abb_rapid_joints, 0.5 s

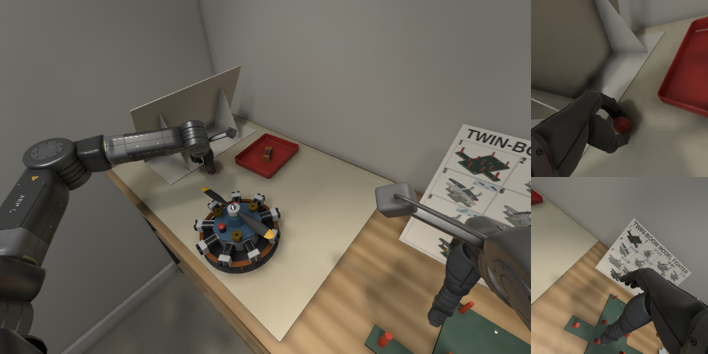R joints 114 50 -67 103 -103 98 -131, 528 -231 1074, 0 0 -100, 100 0 0, 96, tips 15 -12 123, 21 106 124, 4 106 125, -13 107 122, -28 104 102. L joints 112 55 -106 85 60 -86 94, 597 440 866, 0 0 -100, -47 -88 0, 24, tips 15 -26 124, 24 -66 126, 7 -66 125, -10 -40 59, -21 -39 53. Torso joints 179. Base. Camera 282 -162 1398, 51 53 -68, 67 -74 -8
T_ROB_R: MoveAbsJ [113.6,49.6,-66.7,102.7,-103.3,98.3,-130.8], vmax, fine, tool0;
T_ROB_R: g_MoveTo 96.0;
T_ROB_R: Set_thumb [14.9,-12.0,123.1];
T_ROB_R: Set_index [21.1,105.6,124.2];
T_ROB_R: Set_middle [3.9,106.3,125.3];
T_ROB_R: Set_ring [-12.5,106.7,121.6];
T_ROB_R: Set_little [-28.1,104.4,102.2];
T_ROB_L: MoveAbsJ [112.0,54.9,-106.2,84.8,60.4,-86.1,93.7], vmax, fine, tool0;
T_ROB_L: g_MoveTo 24.4;
T_ROB_L: Set_thumb [15.4,-26.5,124.2];
T_ROB_L: Set_index [24.1,-66.0,125.5];
T_ROB_L: Set_middle [6.5,-65.8,125.3];
T_ROB_L: Set_ring [-9.5,-39.8,59.0];
T_ROB_L: Set_little [-21.0,-39.3,53.3];
Set_torso [179.3];
Set_base [0.0,0.0,0.0];

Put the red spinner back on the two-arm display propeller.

T_ROB_R: MoveAbsJ [113.6,49.6,-66.6,102.7,-103.3,98.3,-130.8], vmax, fine, tool0;
T_ROB_L: MoveAbsJ [117.9,53.4,-102.8,87.2,63.6,-95.9,93.8], vmax, fine, tool0;
T_ROB_L: g_MoveTo 9.3;
T_ROB_L: Set_thumb [16.4,-38.0,121.7];
T_ROB_L: Set_index [23.0,-59.8,123.7];
T_ROB_L: Set_middle [6.3,-60.7,123.6];
T_ROB_L: Set_ring [-10.5,-41.5,56.8];
T_ROB_L: Set_little [-21.1,-40.7,51.3];
